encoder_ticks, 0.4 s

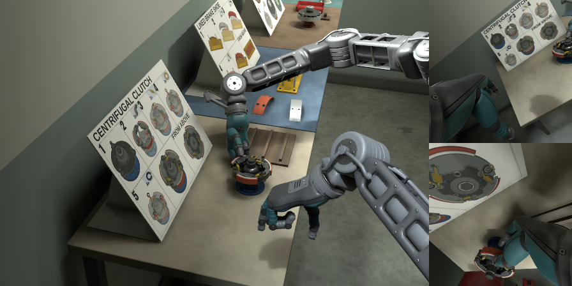R joints 56 65 -71 83 128 -73 88, 512 -273 53, -10 99 -8, 1 -8 -100, 13, tips 15 27 125, 15 67 125, 7 44 74, -10 40 66. L joints 82 54 -79 129 57 -77 60, 469 118 159, 0 0 -100, -95 30 0, 56, tips 15 2 124, 15 -95 126, 6 -44 74, -10 -40 66. Torso joints 288. Base. Camera 656 793 802, -6 -84 -55, -100 7 1
2689,2789,1244,2995,3499,1217,3047,13,15,27,125,15,67,125,7,44,74,-10,40,66,2981,2661,1145,3521,2702,1175,2727,56,15,2,124,15,-95,126,6,-44,74,-10,-40,66,288,0,0,2048

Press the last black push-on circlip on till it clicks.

2689,2790,1243,2995,3499,1217,3047,10,15,30,124,15,67,125,7,44,74,-10,40,66,2981,2660,1145,3521,2702,1175,2727,56,15,2,124,15,-95,126,6,-44,74,-10,-40,66,288,0,0,2048
